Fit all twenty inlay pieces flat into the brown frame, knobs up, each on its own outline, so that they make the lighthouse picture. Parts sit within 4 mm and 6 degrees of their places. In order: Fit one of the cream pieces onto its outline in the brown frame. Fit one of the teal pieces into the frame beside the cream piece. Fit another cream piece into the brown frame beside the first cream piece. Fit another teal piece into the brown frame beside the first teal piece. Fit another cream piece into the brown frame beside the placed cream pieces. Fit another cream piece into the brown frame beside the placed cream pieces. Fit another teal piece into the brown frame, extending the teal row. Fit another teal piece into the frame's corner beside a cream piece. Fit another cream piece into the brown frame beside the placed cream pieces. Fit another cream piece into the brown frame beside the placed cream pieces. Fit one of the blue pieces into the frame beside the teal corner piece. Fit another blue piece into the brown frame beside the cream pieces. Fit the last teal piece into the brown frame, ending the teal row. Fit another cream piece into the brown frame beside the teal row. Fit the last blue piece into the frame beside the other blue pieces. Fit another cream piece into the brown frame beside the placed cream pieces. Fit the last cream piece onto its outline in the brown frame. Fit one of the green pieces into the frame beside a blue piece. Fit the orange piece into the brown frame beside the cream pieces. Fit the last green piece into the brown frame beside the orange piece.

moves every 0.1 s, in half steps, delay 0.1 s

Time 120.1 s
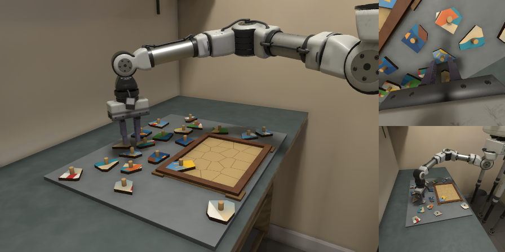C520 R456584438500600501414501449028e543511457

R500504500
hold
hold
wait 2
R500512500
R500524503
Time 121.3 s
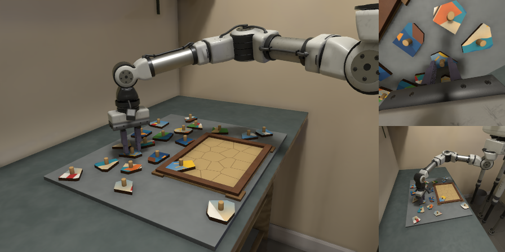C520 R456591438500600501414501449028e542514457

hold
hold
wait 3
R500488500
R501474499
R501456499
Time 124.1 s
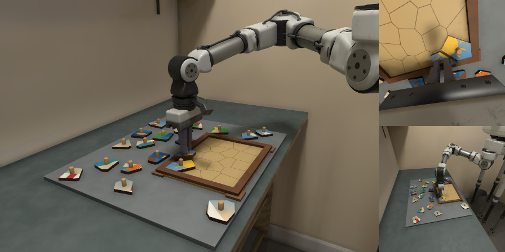C520 R497586426500600501444501417010e573504469

hold
R500504500
R500508500
R500512500
R500514500
R499512499
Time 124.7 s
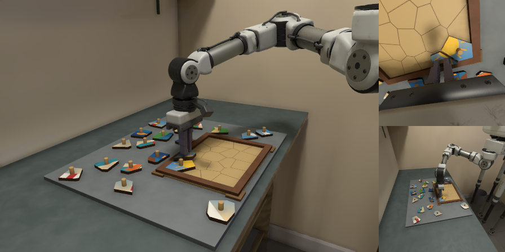C520 R497588426500600501444501417010e573506469

R497510497
R496506499
R497506500
hold
hold
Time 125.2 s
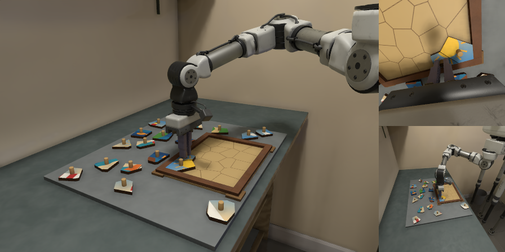C520 R497590426501600501443501418010e572507469

R500502500500500500518
hold
hold
hold
hold
hold
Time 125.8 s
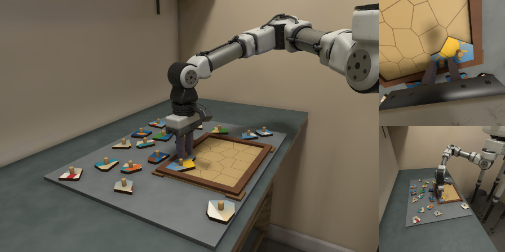C520 R497590426500600501443501418028e572507469

R500498500
R500490500
R500482500
R497470503500502500500
R492464506500506500500
R474466516500516500500e487482493
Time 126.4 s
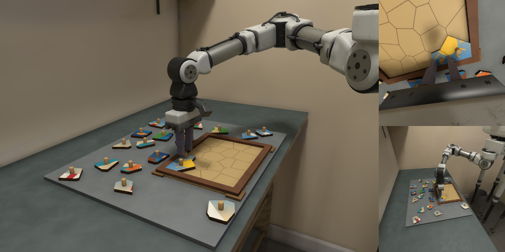C520 R496586426500600501443501418028e573505469

R450476527500524500500e474488492
R425486542500530500500e454498487
R409494552500532500500e443512485
R401500558501532501500e436518480
R398500558501532501500e430518475
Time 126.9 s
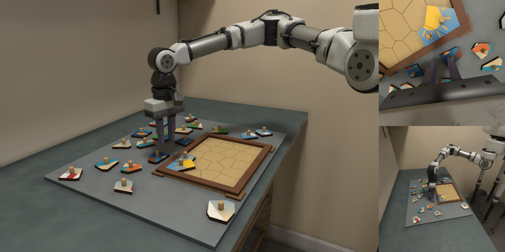C520 R480581435501600500426501433028e565504467

R398500558501532501500e427516469
R398500558501532501500e424518464
R402502556501532501500e423524460
R411504550501532501500e424524455
R429508540501530501500e439520459
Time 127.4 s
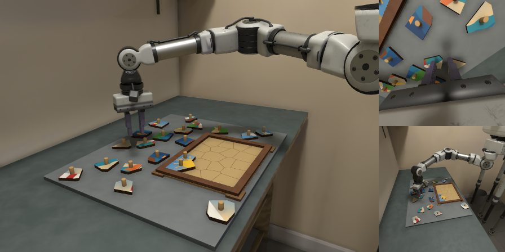C520 R453581451501600501409501459028e543510456

R447510530500528503500
R468512519501520501500
R483514512501512501500
R493514504
R497510503
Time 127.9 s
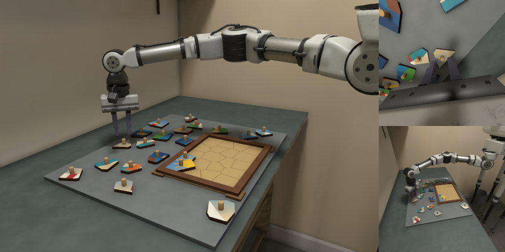C520 R445584455500600501404501473028e535513451

hold
hold
hold
R500512500
R500524500
R500534500
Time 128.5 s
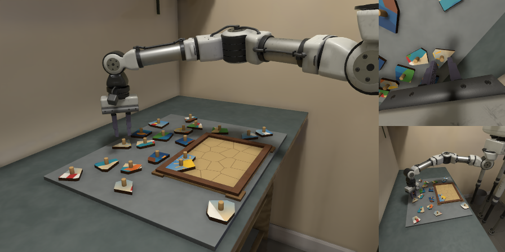C520 R445586455500600501404500473028e535516451

R500532500500500500472
R500522500
R500510500
hold
hold
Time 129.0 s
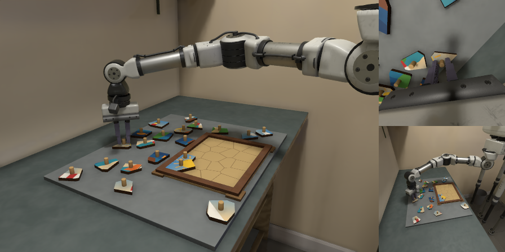C520 R445592455500600501404500473010e535518451

hold
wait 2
R500488500
R500474500
R500458500e504474501
R503450497500496500500e506470503
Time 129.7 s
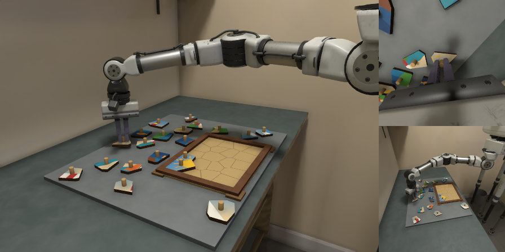C520 R445587455500600501404500473010e535516451

R510452490500486500500e512470508
R518462484499474499500e519474512
R532480472499466499500
R543492463500462500500
R550498456500460500500
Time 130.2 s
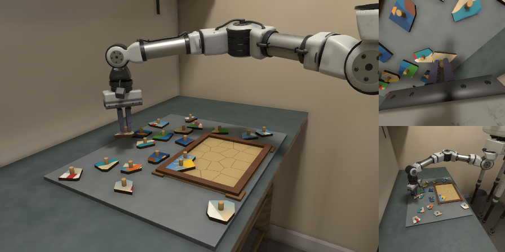C520 R450580451500600501410500456010e539510454

R553500456499460499500
R553500453499460499500e537484522
R553500453499460499500
R553500453500460500500
R553500456500462500500
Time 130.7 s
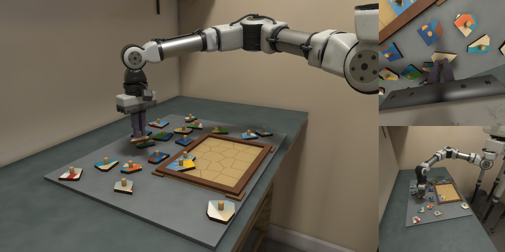C520 R464579439499600501434500425010e551507461

R551500455499462499500
R551500455500460497500e526490511
R553502453500460497500e524488509
R551500455500460500500e529488511
R553500456500460500500
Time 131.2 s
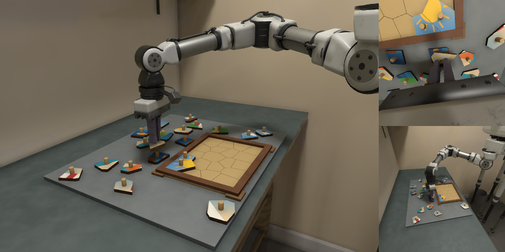C520 R477580427500600501463501407010e559505465

R551500455500460500500
R553500453499460499500
R553500453499460499500e517496505
R553500456499462499500e516494504
R551500455500462500500e516492504
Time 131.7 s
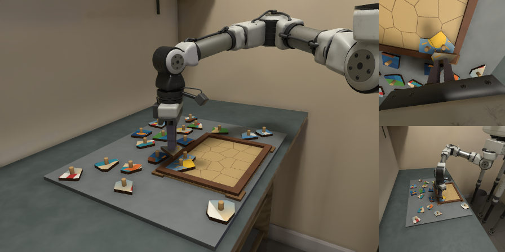C520 R489579417500600501494501400010e563504466

R548502458500460500500e511498503
R546502461500460500500e513498504
R536506468499462499500e504504501
R526510475499466499500e501506501
R515516487500476500500
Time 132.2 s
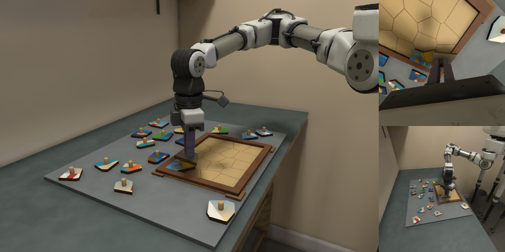C520 R500580408500600500527500404010e567503467

R508520494500486500500
R503522497500494500500
R500522500
R500518500
R500512500
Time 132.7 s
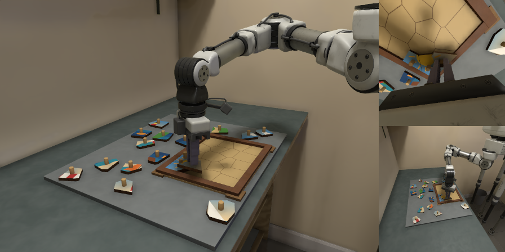C520 R502585406500600500536500407010e566506468

hold
hold
hold
R500504500
R500508500
R500512500
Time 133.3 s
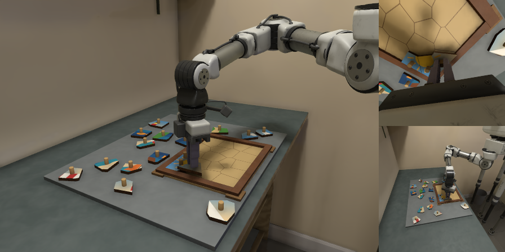C520 R502587406500600500536500407010e566507468

R499512501
R497512500
R497510500
R497508500
hold
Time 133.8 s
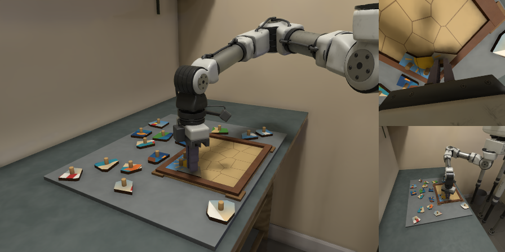C520 R501590406500600500536500407010e565509468

R500502500
hold
hold
hold
R500502500500500500518
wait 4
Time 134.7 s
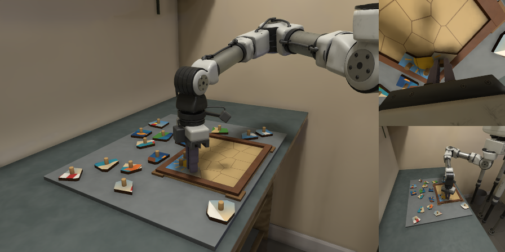C520 R501590406500600500536500407018e565509468

hold
R500498500
R500490500
R500480500
R503470503e507478498
R507464507500504500500
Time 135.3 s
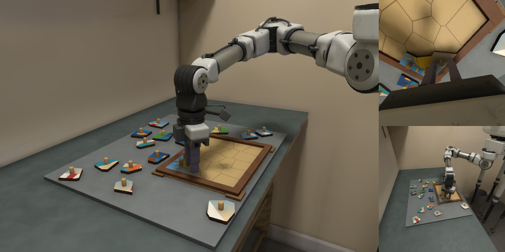C520 R501588406500600500536500407028e565509468

R522464523500510500500
R539472543500516500500
R560486568500520500500e597482517
R573496580499522499500e619486517
R582500588499522499500e628492508
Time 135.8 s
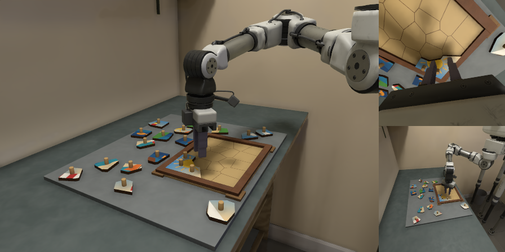C520 R508581414499600500527501404028e578503470

R583500590501522499500e632492501
R583500590501522499500e633488491
R583500590500522500500e627492480
R583500590500522500500e621494471
R583500590500522500500e614494464
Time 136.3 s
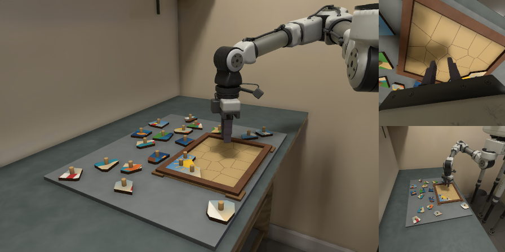C520 R529581437500600500508500400028e611501469

R582500588501522499500
R582500591501522499500
R582500591501522499500e585500457
R582502588500522500500e579496454
R577502584500522500500
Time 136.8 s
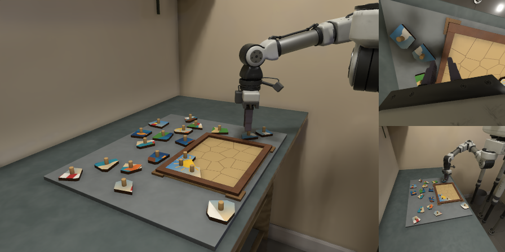C520 R549581459500600500489500401028e637501460

R571502576500520500500
R557504562501520499500
R542510546501518499500
R523512528500514500500e510502493
R513514515500508500500
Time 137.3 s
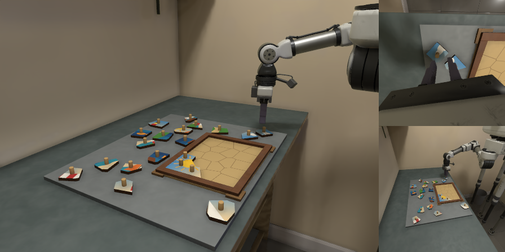C520 R565582477500600500471500404028e650502452

R504510504
R501508501
hold
R500502500
hold
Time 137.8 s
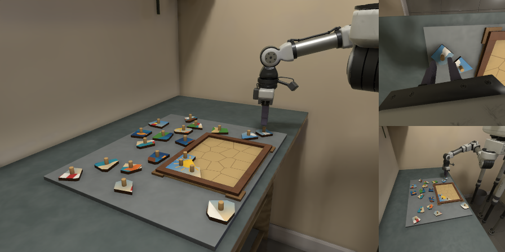C520 R566585479500600500468500405028e650503451

R500500500500502500500
hold
hold
R500512497
R500524497
R501532496
